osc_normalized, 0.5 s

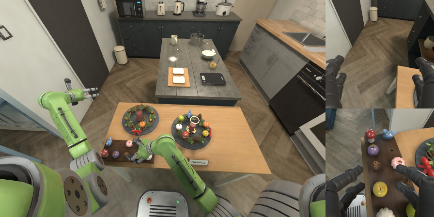R 338 177 941, 12 70 -71, 99 -17 0, 59, tips 18 -38 146, 18 38 147, -18 38 146, -18 -38 147. L 630 520 1089, 80 15 -58, 18 -98 0, 126, tips 18 74 147, 18 -74 147, -18 -74 147, -18 74 147. Base. Head 3 50. Camera 109 6 1601, 63 3 -77, 5 -100 0

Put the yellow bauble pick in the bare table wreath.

[-0.003, 0.001, -0.058, 0.000, 0.000, 0.000, 0.17, 0.000, 0.014, 0.000, 0.000, -0.036, 0.000, 0.000, -0.027, 0.000, 0.000, 0.027, 0.000, 0.002, 0.001, -0.002, 0.000, 0.000, 0.000, -1.00, 0.000, 0.000, 0.000, 0.000, 0.000, 0.000, 0.000, 0.000, 0.000, 0.000, 0.000, 0.000, 0.000, 0.000, 0.000, 0.000, 0.000]
